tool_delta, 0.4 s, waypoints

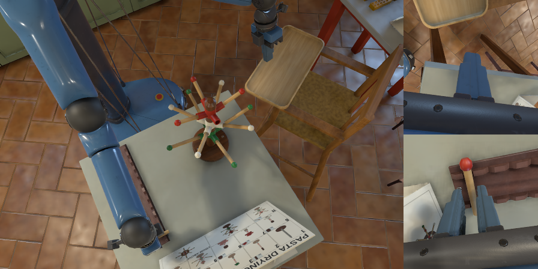R -180 1006 64, 0 100 0, -46 0 89, 20. L 201 881 642, 19 95 -23, 58 -30 -76, 0. Base. Camera 1859, -3 93 38, 100 3 0

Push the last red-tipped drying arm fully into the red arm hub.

R500500529500500500500 L500500500 B500500500
